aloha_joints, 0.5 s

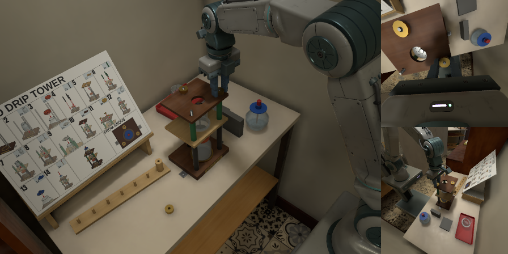R joints -14 23 -27 91 11 69 172, 568 -57 283, 0 0 -100, -13 -99 0, 26. Torso joints 434. Camera 88 472 844, 54 -46 -70, -69 -72 -7
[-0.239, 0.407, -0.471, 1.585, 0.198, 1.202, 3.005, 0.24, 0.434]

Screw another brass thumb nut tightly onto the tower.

[-0.472, 0.483, -0.821, 1.587, 0.384, 1.240, 3.013, 0.00, 0.434]
